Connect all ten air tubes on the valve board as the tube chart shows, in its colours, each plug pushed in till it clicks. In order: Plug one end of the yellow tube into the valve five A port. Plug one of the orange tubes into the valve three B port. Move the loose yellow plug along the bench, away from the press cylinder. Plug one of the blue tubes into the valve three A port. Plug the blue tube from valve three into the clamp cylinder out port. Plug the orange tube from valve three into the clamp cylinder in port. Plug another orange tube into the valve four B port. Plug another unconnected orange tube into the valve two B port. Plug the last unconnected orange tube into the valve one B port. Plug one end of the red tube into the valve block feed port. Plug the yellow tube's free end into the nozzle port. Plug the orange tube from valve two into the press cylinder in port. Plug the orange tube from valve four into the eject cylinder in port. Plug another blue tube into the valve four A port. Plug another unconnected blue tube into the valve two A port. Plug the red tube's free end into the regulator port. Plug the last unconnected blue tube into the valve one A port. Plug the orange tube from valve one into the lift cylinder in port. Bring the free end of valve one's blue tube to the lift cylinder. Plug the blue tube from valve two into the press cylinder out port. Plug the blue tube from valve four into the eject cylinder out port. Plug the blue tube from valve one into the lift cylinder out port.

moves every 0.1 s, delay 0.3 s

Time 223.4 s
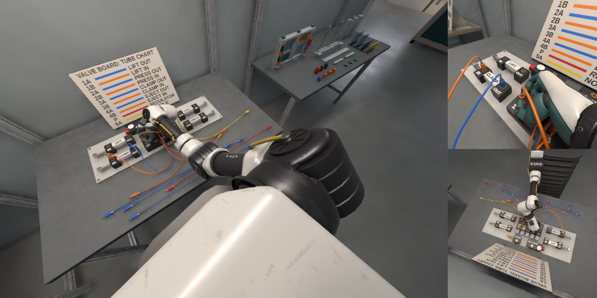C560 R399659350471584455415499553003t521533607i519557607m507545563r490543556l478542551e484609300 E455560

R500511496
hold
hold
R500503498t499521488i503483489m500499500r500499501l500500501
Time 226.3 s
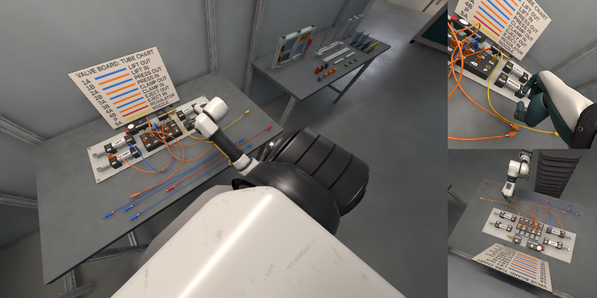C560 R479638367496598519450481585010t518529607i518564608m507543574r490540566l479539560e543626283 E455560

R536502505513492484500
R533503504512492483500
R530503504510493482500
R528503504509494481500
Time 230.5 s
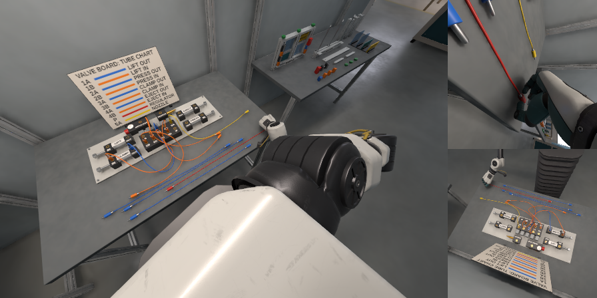C560 R564672381551579535443500582010t518529607i518564608m507543574r490540566l479539560e593586293 E455560

hold
Rt501505500i501495500
hold
R500500500i501495500
Rt500502500i500495500
Rt500498500i500499500
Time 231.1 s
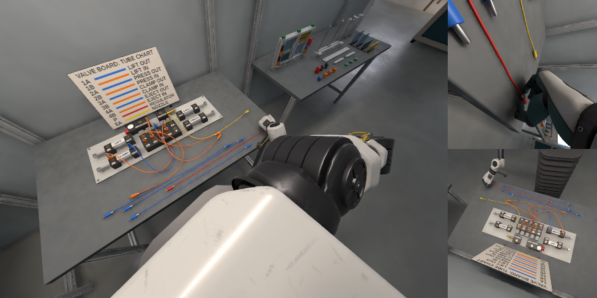C560 R564672381551579535443500582006t517531607i518562608m507543574r490540566l479539560e593586292 E455560

Rt500500499i500498499m500500499r500501499l500500499
Rt501501498i501497498m500500497r500500497l500500497
Rl501500497
Rt501503499i501496499m500500497r500500497
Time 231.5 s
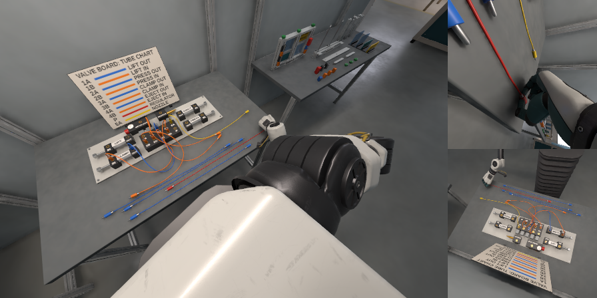C560 R564672381551579535443500582003t517533607i518559608m507543574r490540566l479539560e593587293 E455560

Rm500500497r500500497l501501498
R499499499t500504499i500495499m500500497r500500497l500500498
R499496499500499498500t500509496i501491496m500500497r500500497l500500498
R499492500501497495500t501514493i502486492m500500497l500500498
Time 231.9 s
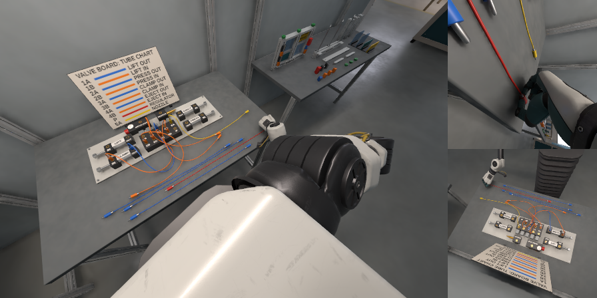C560 R564672381551579535443500582002t518533605i519559607m507543570r490540563l479539557e593587292 E455560

R498485501503495492500t501512494i502488493m500500497r500501497l500501498
R497479502504494489500t501509496i500491495m500500497l500501498
R496474503505493485500t502506498i499493497m500501498l500501498
R493470505507492483500m500501498r499501498l500501498
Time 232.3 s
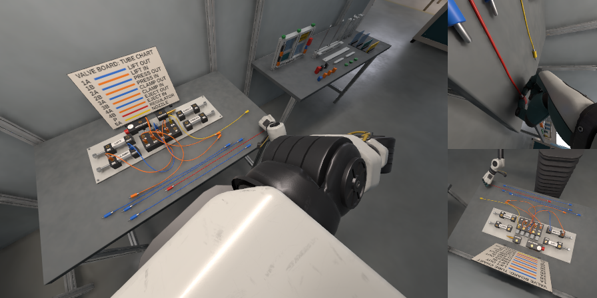C560 R564670381553576537441501581001t517534606i522558608m507543566r490540560l479540554e594584293 E455560

R481467504508492485500t501507497i501493496m500501499
R468466502507492490500r500501499
R454471498504494499500t501508496i501492495r500502499
R447477495501496508500t501507497i502493496
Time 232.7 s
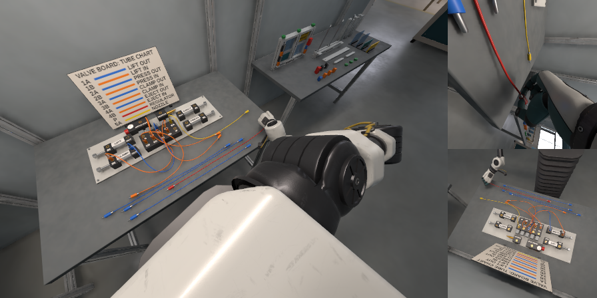C560 R563660383562562548434507575002t518534606i519558608m507544563r490541557l478541552e595579298 E455560

R447485491498498516500
R450489489496500519500i501493496
R455493488495501520500
R459495489494502521500
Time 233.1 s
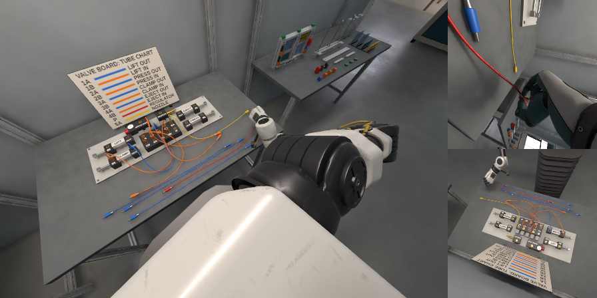C560 R546650382557561555429503570002t518534606i519558608m507545563r490543556l478542551e593584297 E455560

R463496490493502521500
R464496490493503521500
R466497490493504520500
R467498490492504519500
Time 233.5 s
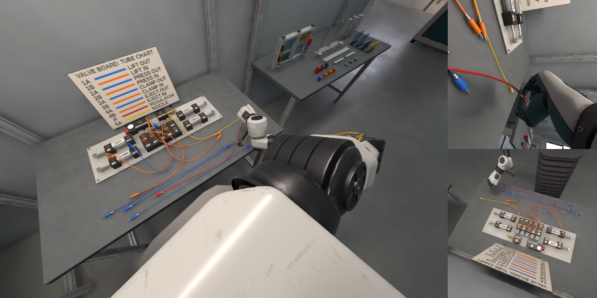C560 R528648378539577550431488572002t518534607i518558608m507545563r490543556l478542551e590591293 E455560

R467497490492504519500
R467497490492505519500
R467497489491505519500
R467497489490505519500
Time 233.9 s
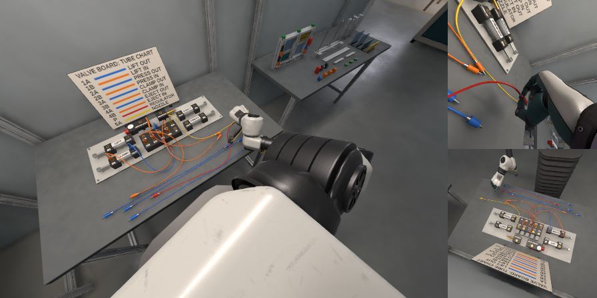C560 R515648374519590540439479577002t518534607i518558608m507545563r490543556l478542551e585600290 E455560

R466497488489504518500
R464497487489504518500
R462496486488504518500
R461495484488504517500
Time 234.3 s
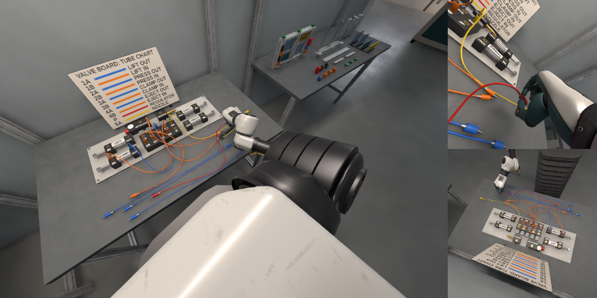C560 R502647369497596528451474583002t518534607i518558608m507545563r490543556l478542551e577608286 E455560

R459493482487502517500
R456492479486500516500
R455490476485498515500i502492495
R453487473485497515500i501493496
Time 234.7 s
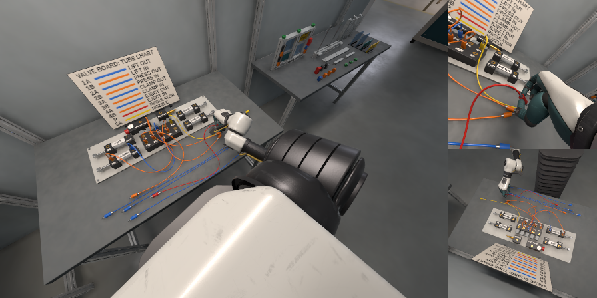C560 R487646363476596514462477590002t518534607i518558608m507545563r490543556l478542551e566618281 E455560

R450483476486495514500t501509496i502491495
R448482484488494513500t501510495i502490494
R448482503493494510500t501512494i503488493
R450485522498496507500t501513493i502487492
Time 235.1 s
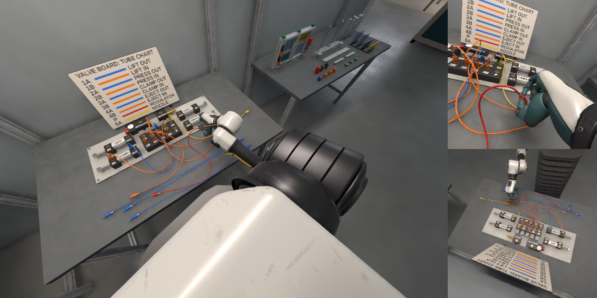C560 R469642353456590495463487592002t518534607i518558608m507545563r490543556l478542551e551625277 E455560

R452489536t501514493i500486491
R453495539501498502500t503514493
R455507536500499500500i499485490
R460519531498500499500
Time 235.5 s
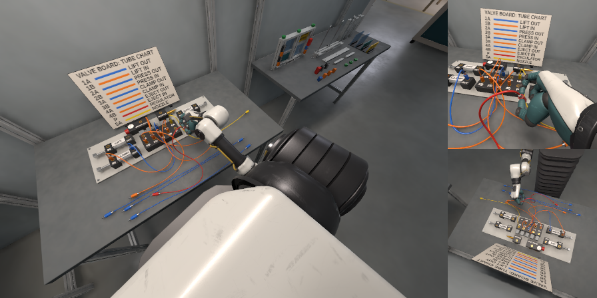C560 R449636356446583485458490590001t516535606i524557608m507545563r490543556l478542551e530627284 E455560

R470531520495502497500
R482537510494502496500
R492534502495502495500
R497525500497501496500t502516491i502484490
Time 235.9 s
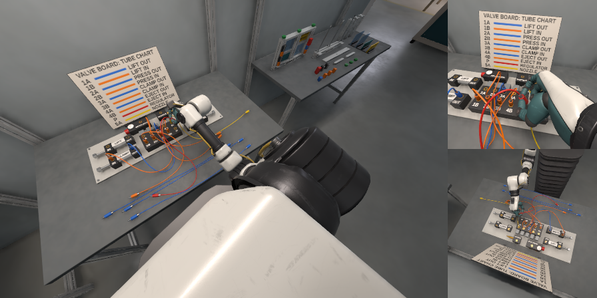C560 R433640369446582482457492590002t517534606i519557609m507545563r490543556l478542551e513623293 E455560

R499513499t501512494i501487493m500501499
R499506499t501508496i500491495
Rt502510495i500490494
Rt503511495i498489493
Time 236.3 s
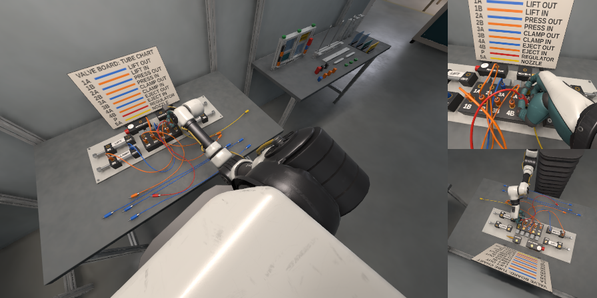C560 R429652371450584477458500591002t517534606i520557609m507545563r490543556l478542551e509622294 E455560

Rt503513494i502487492
Rt503515493i502486491m500500501
Rt503516491i504484490
Rt503517490i504484489
